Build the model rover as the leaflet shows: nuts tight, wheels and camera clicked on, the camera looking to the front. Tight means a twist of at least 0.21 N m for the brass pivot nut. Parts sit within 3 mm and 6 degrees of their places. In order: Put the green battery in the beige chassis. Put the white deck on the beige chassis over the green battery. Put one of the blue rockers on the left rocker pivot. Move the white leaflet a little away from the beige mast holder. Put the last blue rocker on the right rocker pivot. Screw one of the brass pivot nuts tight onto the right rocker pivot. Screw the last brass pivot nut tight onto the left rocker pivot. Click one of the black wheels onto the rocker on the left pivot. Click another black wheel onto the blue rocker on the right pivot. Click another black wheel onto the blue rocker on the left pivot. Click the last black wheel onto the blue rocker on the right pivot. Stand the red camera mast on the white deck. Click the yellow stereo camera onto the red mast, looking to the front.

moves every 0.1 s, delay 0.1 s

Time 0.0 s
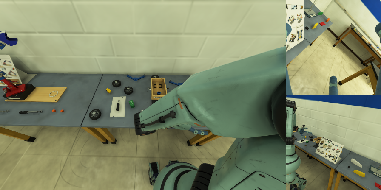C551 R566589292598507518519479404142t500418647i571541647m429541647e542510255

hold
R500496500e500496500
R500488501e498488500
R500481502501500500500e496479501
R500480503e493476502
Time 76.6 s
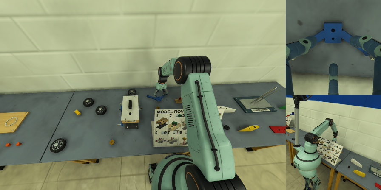C551 R542676388499600500406499533063t500461646i534520647m465520647e548557321

hold
R501510496
R501520494501500499500
R501524495
R500521497
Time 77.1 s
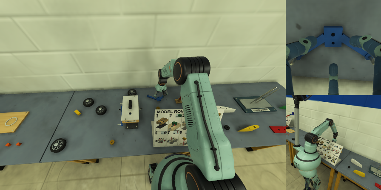C551 R542681386500600500406500533063t500461646i534520647m465520647e548560322

R501518499
R500514500
R500511500
R500508500
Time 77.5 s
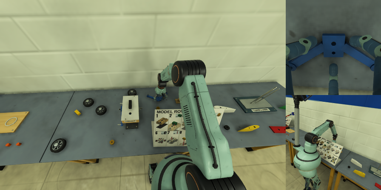C551 R542688386500600500406500533063t500461646i534520647m465520647e548563323

R500505500
hold
hold
Rt500505500i496498500m504497500
R500501500
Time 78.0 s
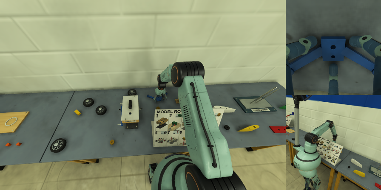C551 R542690386500600500406500533063t500461646i534519646m465520647e548565324

Rm504497500
Rt500505500i496498500m504498500
Ri496498500m504498500
Rt500504500i496498500m504498500
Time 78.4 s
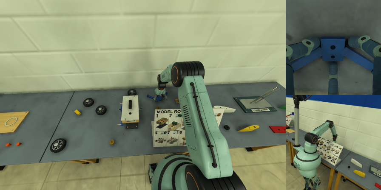C551 R542690386500600500406500533054t500466646i532518646m470517647e548564324

Rt500505500i496498500m504498500
Ri496498500m504498500
Rt500499500i496498500m501499500
Rt500502499i498499499m502498499
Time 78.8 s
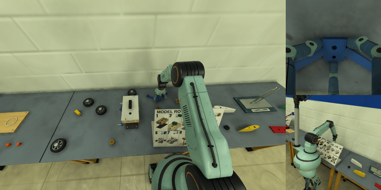C551 R542690386500600501406500533046t500470647i528516647m474515647e548564324

Rt500505498i494496498m507496497
Rt500510497i491494497m510494496
hold
Rt500508498
hold
Rm508494497
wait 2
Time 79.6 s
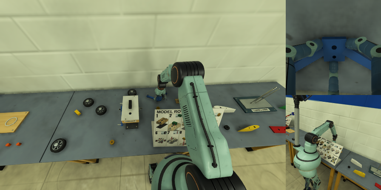C551 R542690386500600500406500533043t500471646i527516646m475515646e548565324

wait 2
R500495501
R500489500
R500482500
R501478500
R501478499
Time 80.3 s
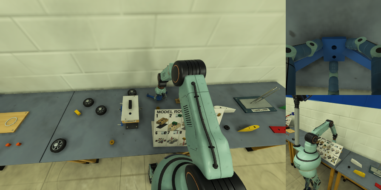C551 R542686386500600501406500533043t500471646i527516646m475515646e548561323

R500479500
R500487500m508493497
hold
R500500500
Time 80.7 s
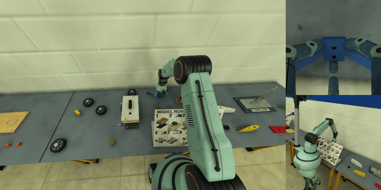C551 R542678386500600501406500533043t500471646i527516646m475515646e548556320

hold
R500498499499501500500
R499489494497504502500
R498481487495507504500
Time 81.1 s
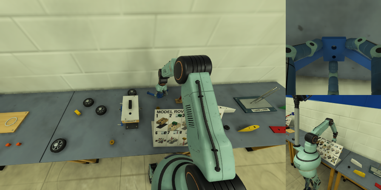C551 R542677385500600499406500534043t500471646i527516646m475514646e548556320

R495483476490512507500
R492489466484517511500
R488493463481520513500
R485495462480521515500
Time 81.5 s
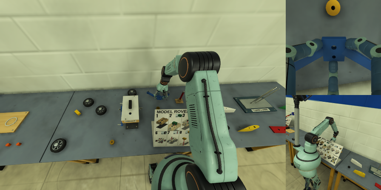C551 R539670373486598484416497554043t500471646i527516646m475514646e551551318

R483494465480521516500i493494498m507493497
R482493467479521517500
R483493471478521517500
R484494474478520517500
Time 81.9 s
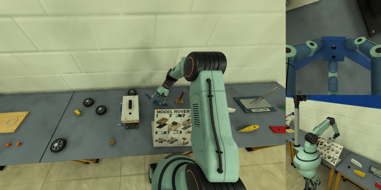C551 R530667356453581464440501580043t500471647i526515646m474514646e557552318

R485494478479519518500
R486495480479519518500
R488496483479519518500
R490497486479519518500i494493497m508495497
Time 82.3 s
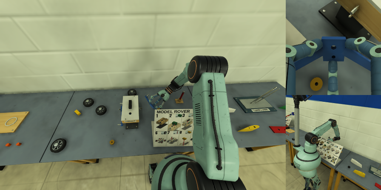C551 R524664348428557460461513591043t500471647i526515646m474514646e562557320

R493499489479519519500
R495501491480519519500
R496502494482518517500
R495503495483517516500
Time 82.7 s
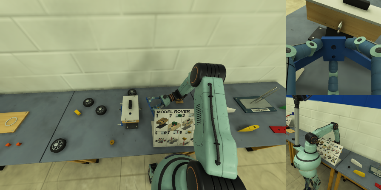C551 R519663344406521474483536592043t500471647i527515646m475514646e571569325

R492504497486515514500
R487504498489513511500
R483503498492508507500
R481502498496504503500
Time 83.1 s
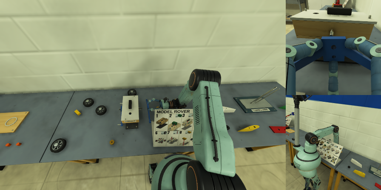C551 R515663343401503490492549587043t500471647i527515646m475514646e572576327

R487500499499502501500t500509497i494494498m507494498
hold
hold
hold
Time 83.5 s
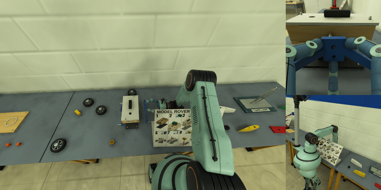C551 R511663343400501492493550586043t500471647i527515646m475514646e569578328

R497501497
R494501495499500500500
R493501495
R494501496499500500500
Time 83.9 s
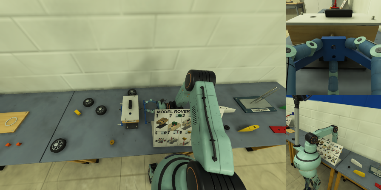C551 R509664342400501492493551586043t500471647i527515646m475514646e568578328

R496500497
hold
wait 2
R499500500
R497499500m506493498
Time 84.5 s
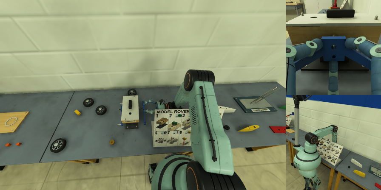C551 R508664341400501492493552585043t500471647i527515646m475514646e567577328

R497499500
R497500500
R497500500
R497500500
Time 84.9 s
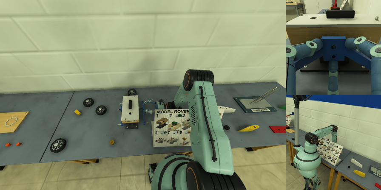C551 R506664341400501492493552585043t500471647i527515646m475514647e566577328

R497500499
R497500499
R497499500
R497499500
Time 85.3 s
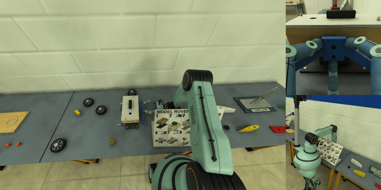C551 R505664341400501492493552585043t500471647i527515646m475514647e565577328

R498500500
hold
hold
hold
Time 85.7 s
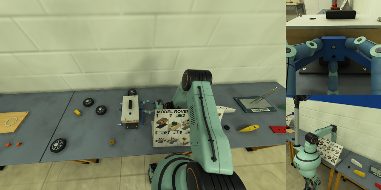C551 R504664341400501492493552585043t500471647i527515646m475514647e564577328

R497500500
R494500500
R492500499
R492500499501500500500
R493499500
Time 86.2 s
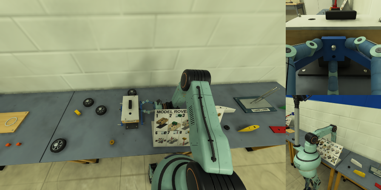C551 R502664340400501492493552585043t500471647i527515646m475514647e562577328

R494499500
R494500499
R494500499
hold
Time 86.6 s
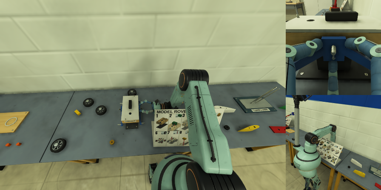C551 R499664340400501492493551586043t500471647i527515646m474514647e560577328

hold
R499500500t500504498i498497499m504497498
Rt500499500i500500501m501500500
R500500500t500498500i502501500m498501500
R501500500t500496500i504502500m496502500
Rt500492500i508505500m492505500
